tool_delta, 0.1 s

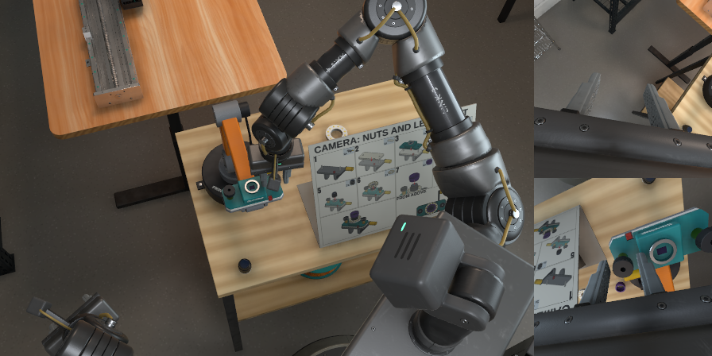R 19 1052 581, 0 100 0, -99 0 -17, 37. L -339 951 252, -47 77 44, 69 0 73, 60. Base. Camera 1308, 0 87 48, 100 0 0

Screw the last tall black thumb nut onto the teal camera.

R499500500500500472463 L500500500 B500500500
